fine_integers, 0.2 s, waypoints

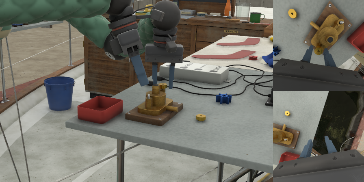R 775 -212 163, 36 0 -93, 38 -91 15, 42. L 758 40 80, 0 1 -100, -96 -27 0, 36. Camera 1071 -1118 424, -31 90 -29, 94 33 2
77546,-21178,16258,29487,6310,5581,4218,75833,4011,8042,-25015,18949,100,3635

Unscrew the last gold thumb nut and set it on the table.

77546,-21215,16279,29512,6397,5543,4218,75782,3965,8092,-24038,20174,94,3635
